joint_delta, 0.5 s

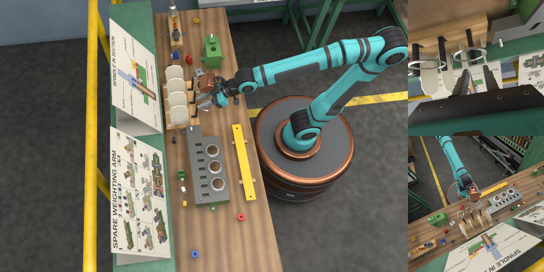R joints 25 -21 130 5 14 -5, 561 -228 959, 77 -34 -54, 40 92 1, 32. Camera 975 459 2227, -24 -38 -89, -85 53 0

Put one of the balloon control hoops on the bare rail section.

R497528506489467508500
